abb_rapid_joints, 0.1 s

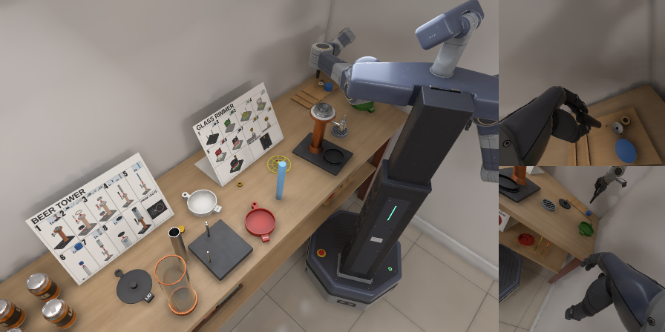R joints 95 32 -70 121 70 -102 -44, 339 -259 171, 0 0 -100, 57 82 0, 89, tips 15 -5 124, 24 99 125, 6 99 126, -10 40 66, -21 40 59. L joints 31 82 -95 46 50 -82 94, 657 388 156, 0 0 -100, -30 -96 0, 15, tips 16 -31 124, 23 -62 125, 5 -61 125, -10 -42 56, -22 -42 51. Torso joints 607. Base. Camera -1000 348 1196, 63 16 -76, 25 -97 0
T_ROB_R: MoveAbsJ [94.5,32.4,-70.4,120.8,69.5,-101.7,-44.4], vmax, fine, tool0;
T_ROB_R: g_MoveTo 88.9;
T_ROB_R: Set_thumb [15.1,-5.2,124.2];
T_ROB_R: Set_index [23.8,98.8,125.2];
T_ROB_R: Set_middle [6.3,98.5,125.8];
T_ROB_R: Set_ring [-10.1,40.3,65.8];
T_ROB_R: Set_little [-21.1,39.5,59.5];
T_ROB_L: MoveAbsJ [31.0,82.3,-94.6,45.6,50.0,-81.7,93.7], vmax, fine, tool0;
T_ROB_L: g_MoveTo 15.3;
T_ROB_L: Set_thumb [15.6,-31.3,124.2];
T_ROB_L: Set_index [22.9,-61.7,125.0];
T_ROB_L: Set_middle [5.0,-61.4,124.9];
T_ROB_L: Set_ring [-10.2,-41.6,56.5];
T_ROB_L: Set_little [-21.8,-41.5,51.1];
Set_torso [607.0];
Set_base [0.0,0.0,0.0];

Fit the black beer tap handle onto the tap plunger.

T_ROB_R: MoveAbsJ [94.8,32.2,-70.7,120.8,69.3,-101.7,-44.6], vmax, fine, tool0;
T_ROB_R: g_MoveTo 88.7;
T_ROB_R: Set_thumb [15.1,-5.2,124.3];
T_ROB_R: Set_index [23.7,99.3,125.2];
T_ROB_R: Set_middle [6.3,98.8,125.8];
T_ROB_R: Set_ring [-10.1,40.3,65.3];
T_ROB_R: Set_little [-20.8,39.6,59.5];
T_ROB_L: MoveAbsJ [35.3,86.5,-92.4,55.1,51.5,-85.7,90.9], vmax, fine, tool0;
T_ROB_L: g_MoveTo 0.6;
T_ROB_L: Set_thumb [17.6,-59.3,112.7];
T_ROB_L: Set_index [21.1,-47.8,119.6];
T_ROB_L: Set_middle [5.0,-48.1,118.5];
T_ROB_L: Set_ring [-10.3,-42.7,56.0];
T_ROB_L: Set_little [-21.4,-41.6,51.0];
Set_torso [608.0];
